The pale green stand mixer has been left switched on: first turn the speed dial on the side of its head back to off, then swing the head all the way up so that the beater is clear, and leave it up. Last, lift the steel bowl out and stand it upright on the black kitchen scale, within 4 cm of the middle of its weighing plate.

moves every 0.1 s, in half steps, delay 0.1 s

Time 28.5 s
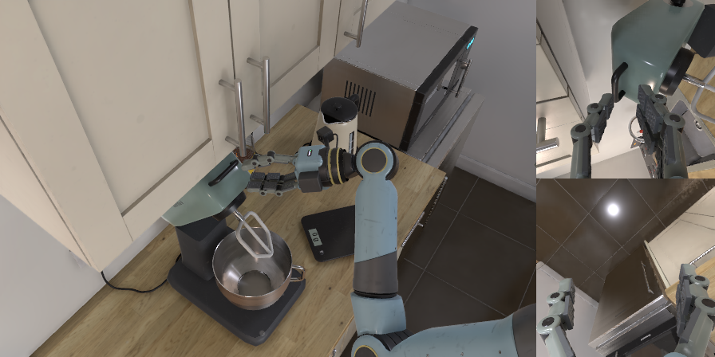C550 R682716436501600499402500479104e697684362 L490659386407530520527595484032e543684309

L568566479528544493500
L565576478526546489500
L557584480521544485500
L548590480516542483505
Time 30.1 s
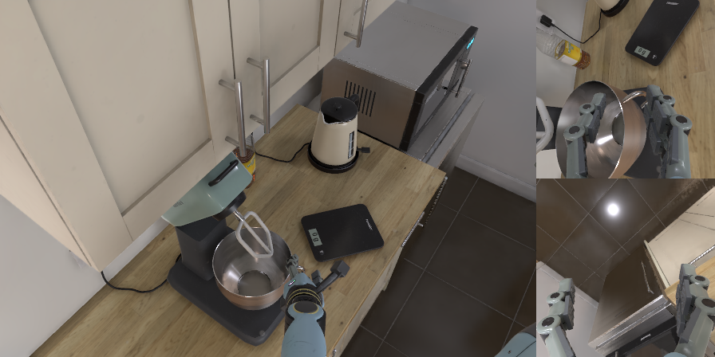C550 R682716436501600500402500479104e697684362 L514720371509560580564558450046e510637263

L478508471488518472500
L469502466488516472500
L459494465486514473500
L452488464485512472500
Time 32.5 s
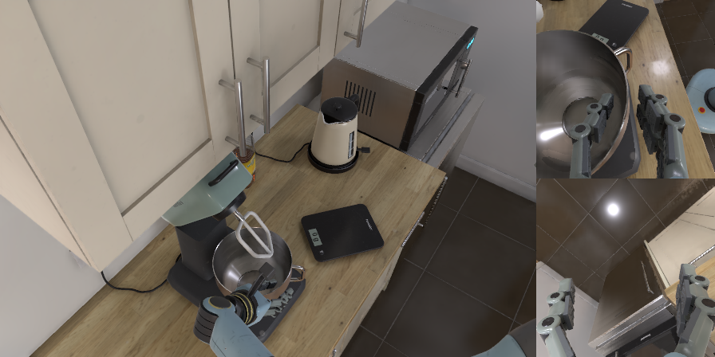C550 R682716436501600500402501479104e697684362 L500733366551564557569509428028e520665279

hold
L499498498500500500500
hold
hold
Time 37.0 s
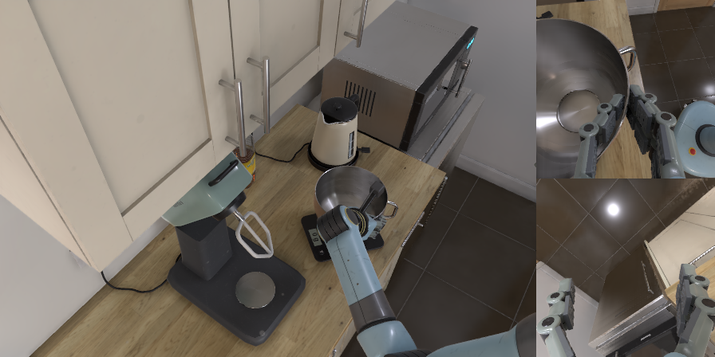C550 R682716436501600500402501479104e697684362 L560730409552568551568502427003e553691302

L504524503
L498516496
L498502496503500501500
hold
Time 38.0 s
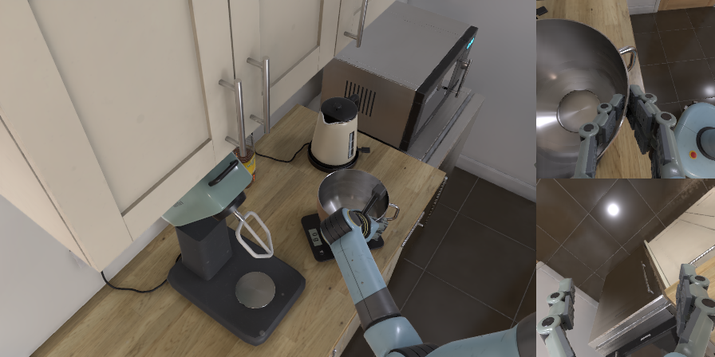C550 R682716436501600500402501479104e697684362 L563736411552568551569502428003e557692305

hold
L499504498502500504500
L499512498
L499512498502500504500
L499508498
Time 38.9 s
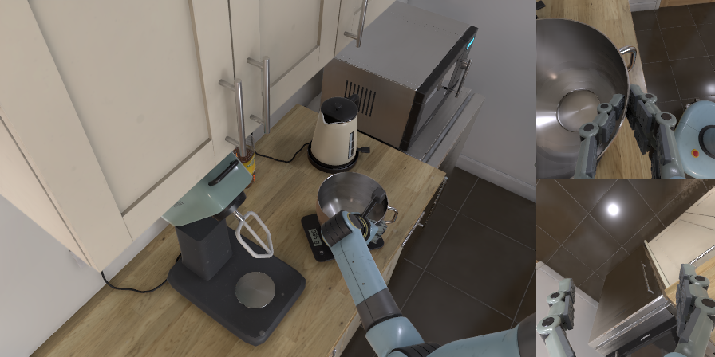C550 R682716436501600500402501479104e697684362 L563739411551569551569503428003e558692306

hold
hold
hold
hold
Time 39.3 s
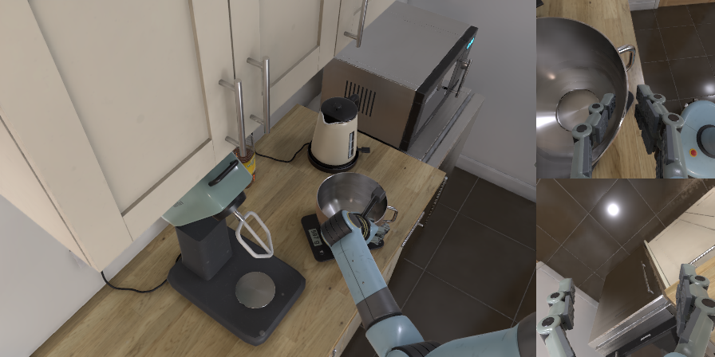C550 R682716436501600500402501479104e697684362 L563739411551569550569501428026e558692306

hold
L499496498501500502505
L495482494
L486462487500500500527
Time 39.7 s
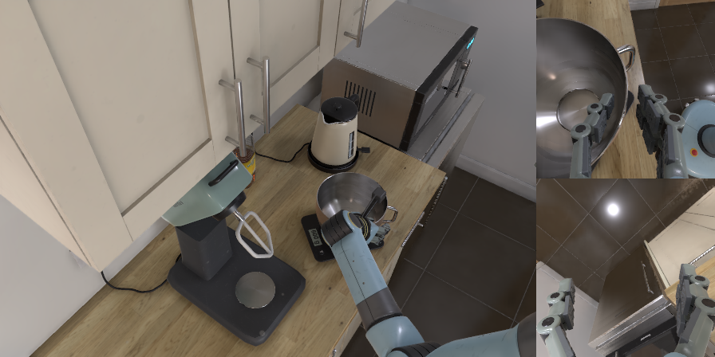C550 R682716436501600500402501479104e697684362 L563739411551570551569502428031e558692306

L477440476
L468426469500500500540
L460426462500500500538
L457434459501500497540
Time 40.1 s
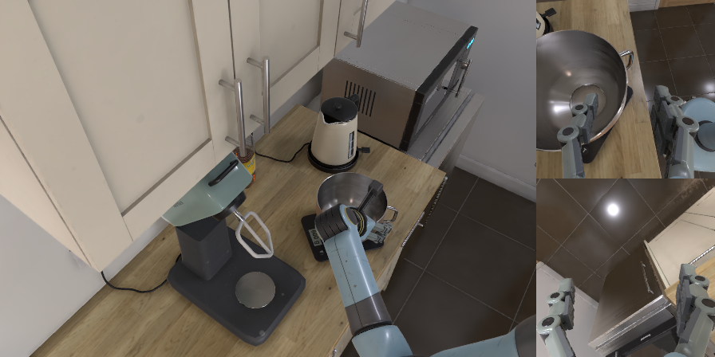C550 R682716436501600499402500479104e697684362 L557725405550570551569502428070e550690300

L465450466501502497528
L477468476
L487484488500500500500
hold
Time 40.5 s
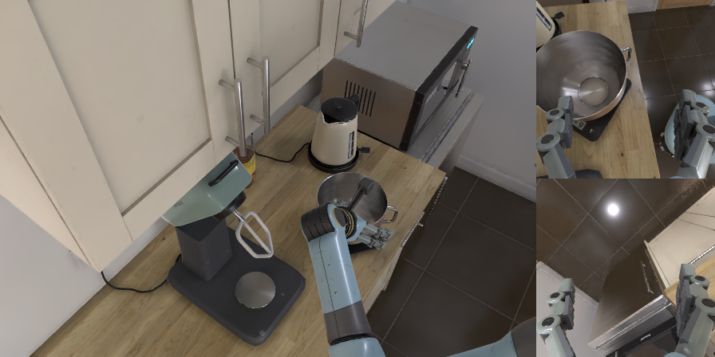C550 R682716436501600500402500479104e697684362 L550716399551569551569502427104e538683292

hold
hold
hold
hold
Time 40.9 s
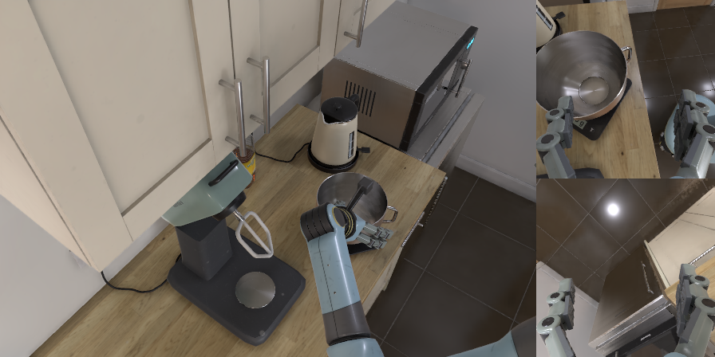C550 R682716436501600500402501479104e697684362 L550716399551569551569502428104e537683292

hold
hold
hold
hold
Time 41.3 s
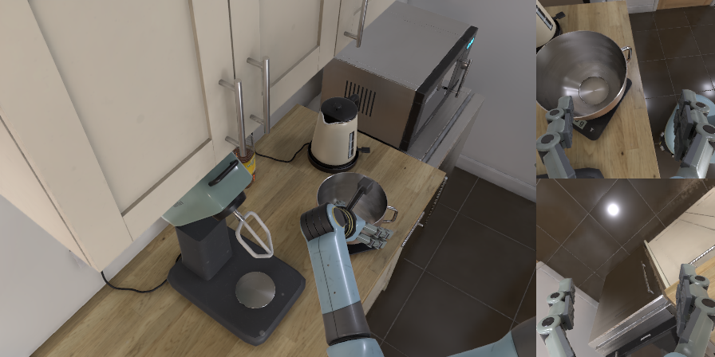C550 R682716436501600500402501479104e697684362 L550716399551569551569502428104e537683292

done
